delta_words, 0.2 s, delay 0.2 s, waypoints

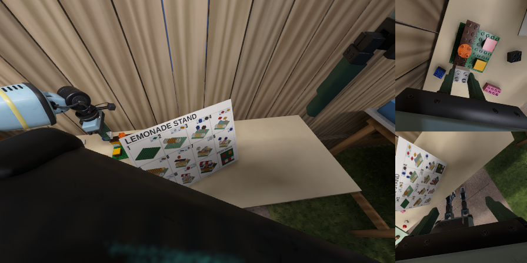R 223 124 122, 0 100 0, 94 0 -34, 110. L -425 496 370, 0 100 0, 31 0 -95, 31. Base. Head 20 52. Camera 1377, 0 79 62, 100 0 0

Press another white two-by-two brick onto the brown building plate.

R near 1 tipaway 0 L down 17 away 9 cw 4 close 31 B500500500
